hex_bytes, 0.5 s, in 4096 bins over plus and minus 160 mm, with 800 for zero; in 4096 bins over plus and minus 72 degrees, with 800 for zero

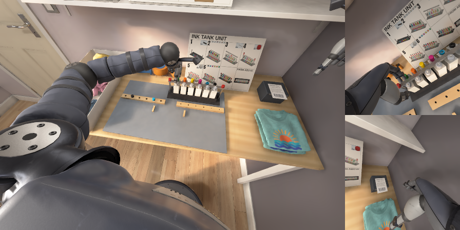R 527 276 390, 0 100 0, 81 0 58, 96, tips 15 -12 123, 21 106 124, 4 106 125, -13 107 122, -28 104 102. L 24 455 542, 0 100 1, -19 1 -98, 29, tips 15 -25 125, 24 -69 125, 7 -69 125, -10 -40 66, -21 -40 59. Base. Head 27 56. Camera 619, 0 83 56, 100 0 0

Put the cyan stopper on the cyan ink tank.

80080080080080080000080080080080080080080080080080080080080080080035D9FDB57800800800B23800800800800800800800800800800800800800800800800800800800800
